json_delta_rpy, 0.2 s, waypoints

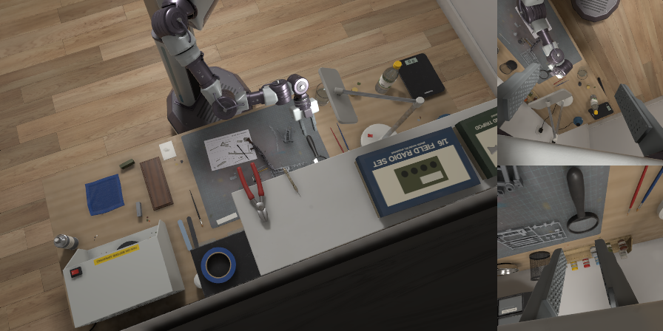R 663 -212 869, 53 -42 -73, 65 76 4, 38. L 372 -74 1496, 0 0 -100, 0 100 0, 104. Camera 683 -873 2376, -12 26 -96, 91 42 0

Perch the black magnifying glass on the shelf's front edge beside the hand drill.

{"right": {"position": {"x": 10.5, "y": 7.2, "z": -35.5}, "rotation": {"roll": 0.0, "pitch": 1.8, "yaw": -2.9}}, "left": {"rotation": {"roll": -0.1, "pitch": 0.0, "yaw": 0.0}}}
